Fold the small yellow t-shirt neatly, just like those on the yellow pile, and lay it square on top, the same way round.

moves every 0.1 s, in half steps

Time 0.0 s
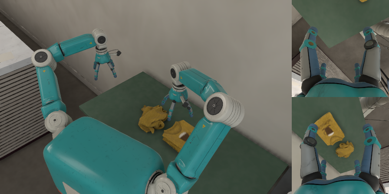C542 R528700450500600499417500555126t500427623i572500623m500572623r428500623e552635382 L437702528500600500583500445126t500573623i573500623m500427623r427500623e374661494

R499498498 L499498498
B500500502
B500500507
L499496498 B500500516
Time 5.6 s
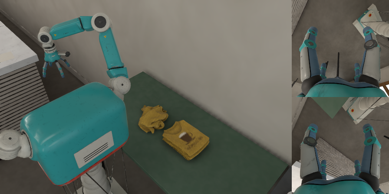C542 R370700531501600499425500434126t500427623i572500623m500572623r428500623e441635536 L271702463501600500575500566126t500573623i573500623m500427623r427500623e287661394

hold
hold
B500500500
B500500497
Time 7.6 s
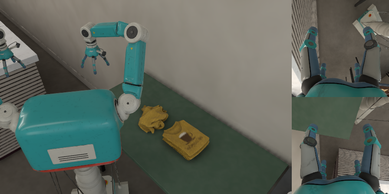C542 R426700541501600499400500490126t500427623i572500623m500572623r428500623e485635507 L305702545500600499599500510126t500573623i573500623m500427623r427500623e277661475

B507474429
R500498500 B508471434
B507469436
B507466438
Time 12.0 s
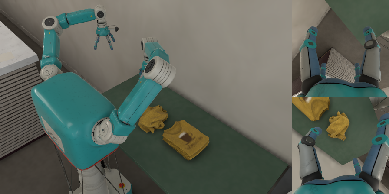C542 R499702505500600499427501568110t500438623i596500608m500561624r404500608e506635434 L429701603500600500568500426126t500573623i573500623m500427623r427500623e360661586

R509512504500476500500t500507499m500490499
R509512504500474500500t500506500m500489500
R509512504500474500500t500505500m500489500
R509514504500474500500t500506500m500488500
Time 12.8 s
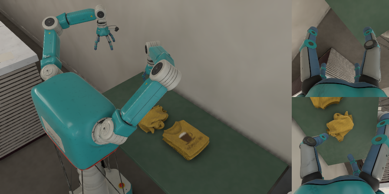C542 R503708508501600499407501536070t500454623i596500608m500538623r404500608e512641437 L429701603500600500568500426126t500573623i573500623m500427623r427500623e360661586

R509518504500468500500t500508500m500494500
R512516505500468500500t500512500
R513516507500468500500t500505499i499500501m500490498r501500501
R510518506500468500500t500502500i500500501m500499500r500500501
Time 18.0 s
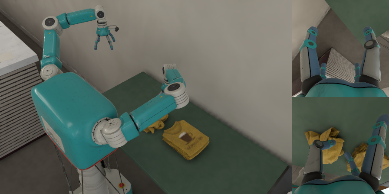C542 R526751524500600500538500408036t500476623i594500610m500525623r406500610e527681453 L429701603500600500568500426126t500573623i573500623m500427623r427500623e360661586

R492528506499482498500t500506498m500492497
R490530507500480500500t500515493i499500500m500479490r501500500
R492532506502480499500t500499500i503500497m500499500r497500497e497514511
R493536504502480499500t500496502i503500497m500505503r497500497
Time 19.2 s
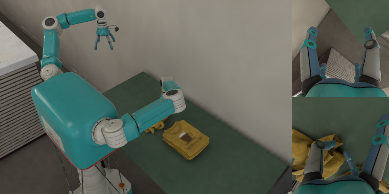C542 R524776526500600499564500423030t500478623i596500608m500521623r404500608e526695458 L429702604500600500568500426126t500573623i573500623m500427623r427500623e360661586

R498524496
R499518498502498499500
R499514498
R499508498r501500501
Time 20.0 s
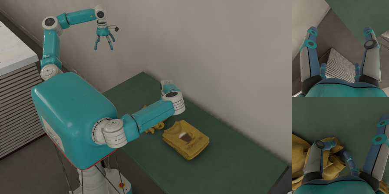C542 R524781526500600500565500424030t500478623i596500608m500521623r402500607e526698459 L429702604500600500568500426126t500573623i573500623m500427623r427500623e360661586

hold
Rt500504500m500496500
R497502499m500495500r502500502
R496504502t500504500m500495500r501500501
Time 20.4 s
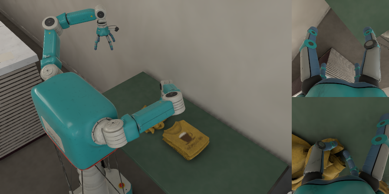C542 R524781526500600500565500424023t500481623i596500608m500518623r402500607e526699459 L429702604500600500568500426126t500573623i573500623m500427623r427500623e360661586

R498504501t500504500m500495500
Rt500504500m500495500
Rt500504501m500495500
Rt500504501m500495500
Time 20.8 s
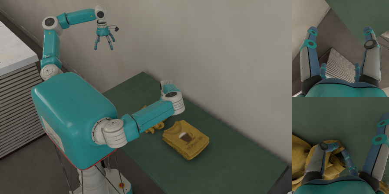C542 R523781526500600500565500424013t500487623i596500608m500513623r402500607e526699459 L429702604500600500568500426126t500573623i573500623m500427623r427500623e360661586

Rt500504501m500495500
Rt500505500m500494500
Rt500505500m500494500
Rt500505500m500494500
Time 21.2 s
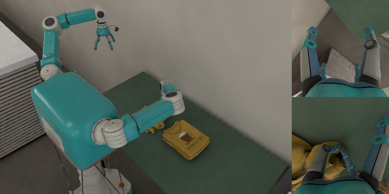C542 R524781526500600500565500424001t500493623i596500608m500508624r402500607e526699459 L429702603500600500568500426126t500573623i573500623m500427623r427500623e360661586

Rt500505500m500493501
Rt500506500m500492501
Rt500504498m500491499
Rt500515491i498500502m500479489r503500503
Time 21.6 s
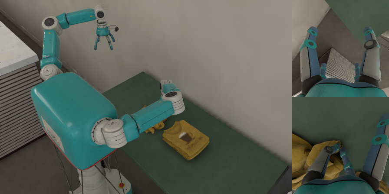C542 R524781526500600500565500424000t500491626i596500608m500504627r402500607e526698459 L429701603500600500568500426126t500573623i573500623m500427623r427500623e360661586

Rt500525482i495500504m500464475r505500505
Rt500531476i495500504m500457463r507500506
Ri495500504m500457464
Ri495500504
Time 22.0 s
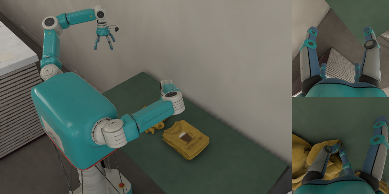C542 R524781526500600500565500424000t500491626i591500613m500503626r405500610e526699459 L429701603500600500568500426126t500573623i573500623m500427623r427500623e360661586

Ri495500504m500458464r505500504
Ri494500504
Ri494500504r505500504
Ri494500504
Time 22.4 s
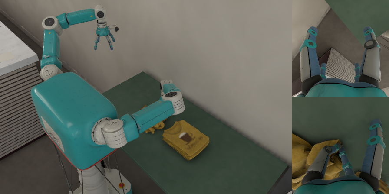C542 R524781526500600500565500424000t500492625i584500617m500502626r405500610e526699459 L429701603500600500568500426126t500573623i573500623m500427623r427500623e360661586

R499504498i494500503
R499500498
R499496498i497500502r505500504
R499488498i496500502
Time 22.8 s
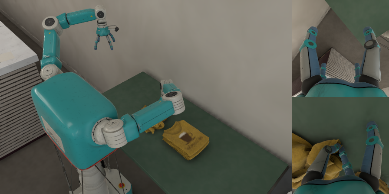C542 R523780526500600500565500424000t500492625i579500620m500502626r406500610e526698459 L429702604500600500568500426126t500573623i573500623m500427623r427500623e360661586

R499480498502500499500r505500504
R500474500503500501500i499500500r505500504
R498472501i499500500r505500504
R497468499i499500500r505500504
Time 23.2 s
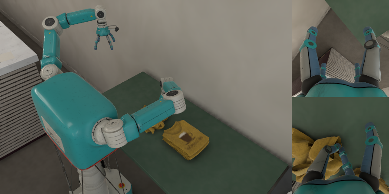C542 R523776526499600501565501424000t500492625i577500621m500502626r410500614e526696458 L429701604500600500568500426126t500573623i573500623m500427623r427500623e360661586

R496464500503500501500r506500504
R496460500r506500504
R495458498501500502500r504500502
R495456498502500504500r504500502
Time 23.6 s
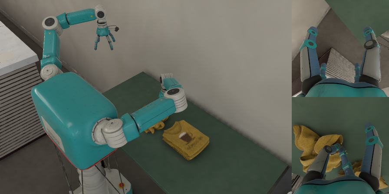C542 R523767526498600502565503424000t500492625i575500622m500502626r417500618e527691456 L429702604500600500568500426126t500573623i573500623m500427623r427500623e360661586

R494452501504498503500r504500502
R494450501504498503500r505500502
R491448500505500504500r504500502
R489444501507500505500r504500502
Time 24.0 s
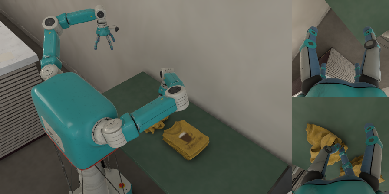C542 R521756527495600506565507425000t500492625i575500622m500503627r422500621e528686454 L429702604500600500568500426126t500573623i573500623m500427623r427500623e360661586

R487442500508500507500r503500501
R483442502509500509500t500530477
R477442503510500511500e501472486
R473442505512500510500
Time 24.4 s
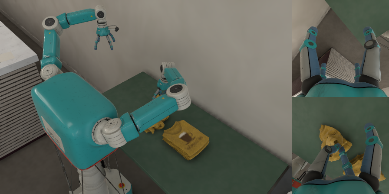C542 R518746527490599512565516425000t500492625i575500622m500503627r425500622e529680450 L429702604500600500568500426126t500573623i573500623m500427623r427500623e360661586

R471438506512500510500
R469438505510500511500
R464436505512500510500
R463436506512500510500
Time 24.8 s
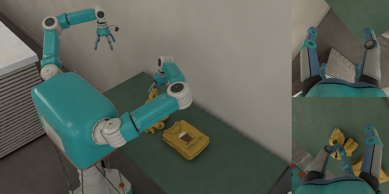C542 R510731529482596522563528428000t500492625i575500622m500503627r425500622e529675446 L429702604500600500568500426126t500573623i573500623m500427623r427500623e360661586

R463434506513500511500
R461434507513500511500
R461434507513500511500
R464432505513500511500
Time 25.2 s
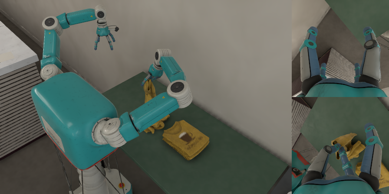C542 R502717531474592530560540431000t500492625i575500622m500503627r425500622e529671444 L429702604500600500568500426126t500573623i573500623m500427623r427500623e360661586

R466430504513500511500
R469430505513500511500
R473432505513500511500
R475430504513500511500
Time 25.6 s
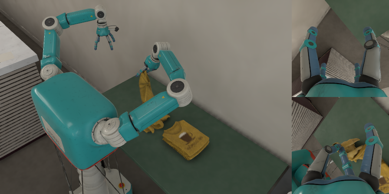C542 R496704532467587538557550434000t500493625i575500622m500503627r425500622e528668442 L429702604500600500568500426126t500573623i573500623m500427623r427500623e360661586

R477430503513500511500e493476490
R478430500513500511500e494478492
R479430500512500510500
R480432501512500510500t500529478
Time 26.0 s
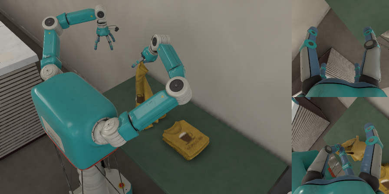C542 R491689533461580546552560439000t500493625i575500622m500503627r425500622e527663440 L429701604500600500568500426126t500573623i573500623m500427623r427500623e360661586

R481434503512500510500
R480434501512498510500
R482436500512500510500
R482438500512500510500
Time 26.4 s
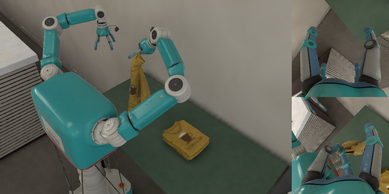C542 R487673534454571553547570446000t500493625i575500622m500503627r425500622e525661440 L429702604500600500568500426126t500573623i573500623m500427623r427500623e360661586

R485438501512500510500
R485442501509500509500
R487444500509500509500
R487446500511500508500
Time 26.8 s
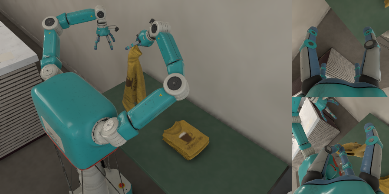C542 R484662535450565557542576451000t500493625i575500622m500503627r425500622e524658440 L429702604500600500568500426126t500573623i573500623m500427623r427500623e360661586

R488448499510500506500
R488452499508500507500
R488454499508500507500
R493458499507500505500
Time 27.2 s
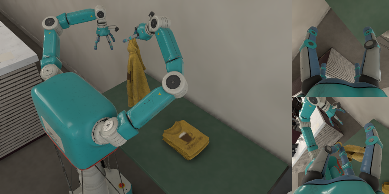C542 R482652535447559562538581456000t500493625i575500622m500503627r425500622e522656441 L429702604500600500568500426126t500573623i573500623m500427623r427500623e360661586

R493462499507500505500
R493464499505500506500
R493466499505500504500
R495470498505500504500e492488497
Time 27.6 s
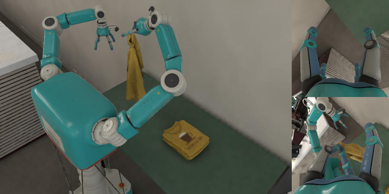C542 R481644535445554564535584459000t500493625i575500622m500503627r425500622e521655441 L429702604500600500568500426126t500573623i573500623m500427623r427500623e360661586

R495476498505500504500
R496478497504500503500
R496482497504500503500 L499496498
R496486497
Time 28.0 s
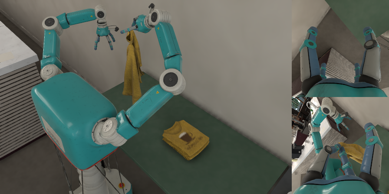C542 R480640535444550565533586462000t500493625i575500622m500503627r425500622e520653441 L429701604500600500568500426126t500573623i573500623m500427623r427500623e360661586

R497490499
R497494499
hold
hold
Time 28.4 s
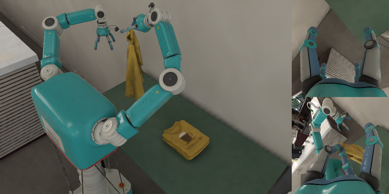C542 R480639535444550565533586462000t500493625i575500622m500503627r425500622e519653441 L429701604500600500568500426126t500573623i573500623m500427623r427500623e360661586

hold
hold
hold
hold
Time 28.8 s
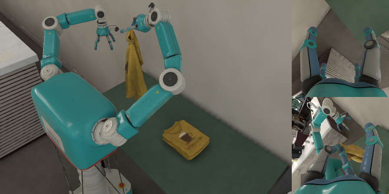C542 R480639535444550565533586462000t500493625i575500622m500503627r425500622e519653441 L429701604500600500568500426126t500573623i573500623m500427623r427500623e360661586

hold
hold
hold
hold
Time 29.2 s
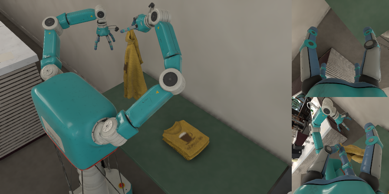C542 R480639535444550565533586462000t500493625i575500622m500503627r425500622e519653441 L429701604500600500568500426126t500573623i573500623m500427623r427500623e360661586

hold
hold
hold
hold
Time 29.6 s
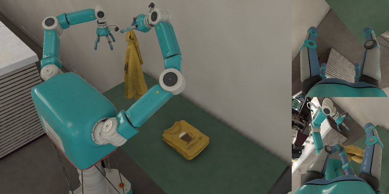C542 R480639535444550565533586462000t500493625i575500622m500503627r425500622e519653441 L429701604500600500568500426126t500573623i573500623m500427623r427500623e360661586

hold
hold
hold
hold
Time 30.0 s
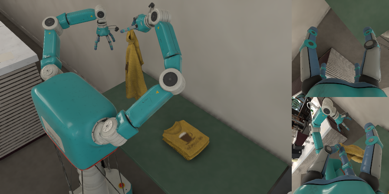C542 R480639535444550565533586462000t500493625i575500622m500503627r425500622e519653441 L429701604500600500568500426126t500573623i573500623m500427623r427500623e360661586

hold
hold
hold
hold
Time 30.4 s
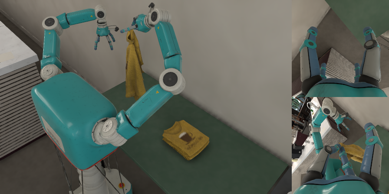C542 R480639535444550565533586462000t500493625i575500622m500503627r425500622e519653441 L429701604500600500568500426126t500573623i573500623m500427623r427500623e360661586

hold
hold
hold
hold
hold
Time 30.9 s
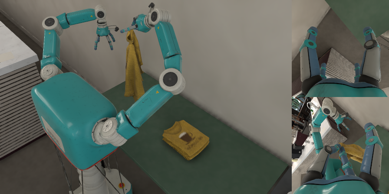C542 R480639535444550565533586462000t500493625i575500622m500503627r425500622e519653441 L429701604500600500568500426126t500573623i573500623m500427623r427500623e360661586

L500496496499502498500t500496500i496500500m500504500r504500500
L501492493497504495500t500488500i488500500m500512500r512500500
L503490492496504493500t500488500i488500500m500512500r512500500
L503490492495506491500t500490500i489500500m500511500r511500500
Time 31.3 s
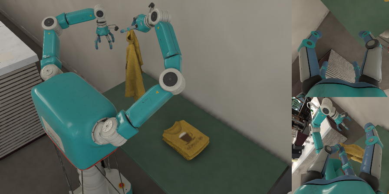C542 R480639535444550565533586462000t500493625i575500622m500503627r425500622e519653441 L430700602504600497566495425109t500561623i561500624m500439624r439500624e359661586

L503488489494508489500t500494500i489500500m500511500r511500500
L504486486493508488500t500495500i496500500m500504500r504500500
L505486484493508486500t500495500i496500500m500504500r504500500
L507486483493510483500t500499500i499500500m500501500r501500500
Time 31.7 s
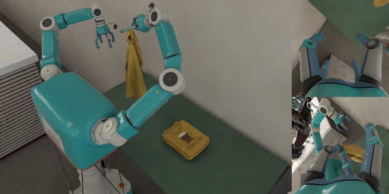C542 R480639535444550565533586462000t500493625i575500622m500503627r425500622e519653441 L432698599514599492560485421095t500554624i554500624m500446624r446500624e357662586

L509484482492512481500t500498501i487500500m500513500r513500500
L509482482490512481500t500500499i498500500m500502500r502500500
L509480479489512479500t500495500i494500500m500506500r506500500
L509480479489514479500t500498499i504500499m500496499r496500499
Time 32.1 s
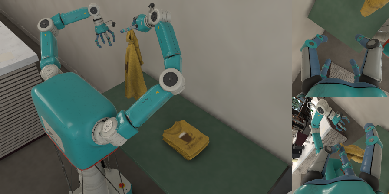C542 R480639535444550565533586462000t500493625i575500622m500503627r425500622e519653441 L434694595527595483549471418087t500552623i548500624m500452624r452500624e353663586

L508478477489514479500
L510478477490514476500
L512478476489514474500i502500500m500498500r498500500
L512480476487516475500
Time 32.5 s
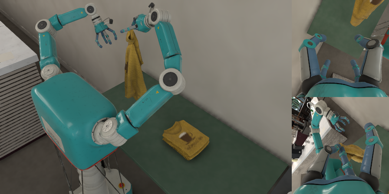C542 R480639535444550565533586462000t500493625i575500622m500503627r425500622e519653441 L437690590541586472533457416090t500552623i552500623m500448623r448500623e350665586

L512478476487516475500
L512478476487516475500
L512478476489516474500e488504499
L512478476489516474500
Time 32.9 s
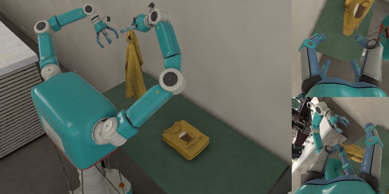C542 R480639535444550565533586462000t500493625i575500622m500503627r425500622e520653441 L441685585553574458513445418090t500552623i552500623m500448623r448500623e347667586

L510478477487516475500
L511480478488514477500
L511480478488514477500
L511480478489514479500
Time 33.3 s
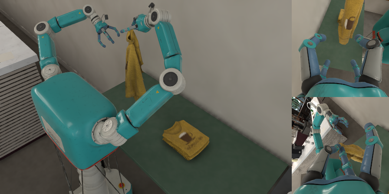C542 R480639535444550565533586462000t500493625i575500622m500503627r425500622e520652441 L444681580559560446494437423090t500552623i552500623m500448623r448500623e346669587

L511482478489514479500
L510484481492512480500
L509484482492510481500
L509484482491510482500
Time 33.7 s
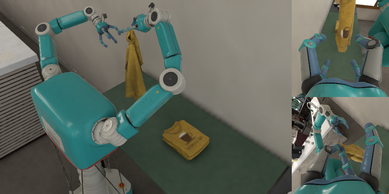C542 R480639535444550565533586462000t500493625i575500622m500503627r425500622e520652441 L446678576562547437477434428090t500552623i552500623m500448623r448500623e347671588

L508486485492510484500
L507488487493508488500
L505490488494508489500
L503490489494508489500
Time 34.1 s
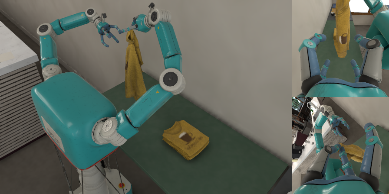C542 R480639535444550565533586462000t500493625i575500622m500503627r425500622e520652441 L448675573562538431466433434090t500552623i552500623m500448623r448500623e348673589

L504492491495506491500
L503492492
L500494496499502498500
hold
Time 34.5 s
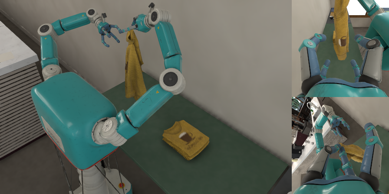C542 R480639535444550565533586462000t500493625i575500622m500503627r425500622e520652441 L449675572561534429463433436090t500552623i552500623m500448623r448500623e349674589

hold
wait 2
L496496497
L495494496
hold
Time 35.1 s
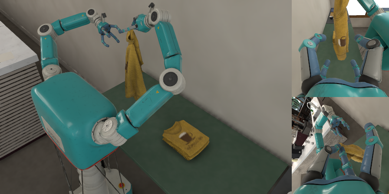C542 R480639535444550565533586462000t500493625i575500622m500503627r425500622e520652441 L448674572561534429463433436090t500552623i552500623m500448623r448500623e349674589

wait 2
Lt500491500i491500500m500509500r509500500
R498496496501498497500 L499498498t500487500i488500500m500512500r512500500
R498496496502498495500 L499500498i488500500m500512500r512500500
R499496498501498493500 Lt500501500i499500500m500501500r501500500
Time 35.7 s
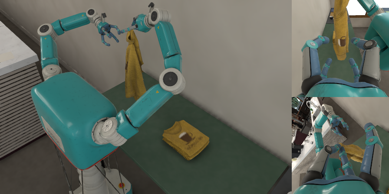C542 R480639535444551565535586462000t500493625i575500622m500503627r425500622e519652441 L449674571561535429463433436069t500541623i542500623m500458623r458500623e349674589

R499496498501496493500 L501500497t500493499i488500498m500511498r511500498
R500496496500496491500 L500502496499500498500t500497500i497500500m500503500r503500500
R500496496500496487500 L500504496t500492499i488500498m500512498r512500498
R500496496499494485500 L498502496t500483496i476500493m500524493r524500493
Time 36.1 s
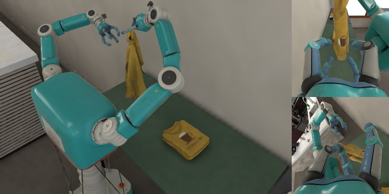C542 R480639535446555564542583464000t500493625i575500622m500503627r425500622e518651442 L449675571561534429462433436059t500536623i535500622m500464622r464500622e349674589

R500496496501494484500 L500504496t500500501i501500501m500499501r499500501
R502496495501494481500 L502506495
R502494495500492479500 L502506495t500509502
R499494494500492478500 L499504494499500498500
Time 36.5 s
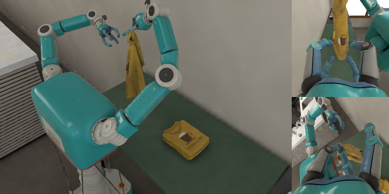C542 R481639534451562561555576466000t500493625i575500622m500503627r425500622e515648444 L449677570561534429462433436056t500535623i534500623m500466623r466500623e349675589

R501494493500492478500 L499506494
R501494493500490475500 L501506493e496496497
R502496495499490473500 L503508494
R502496495499490473500 L502508495499500498500
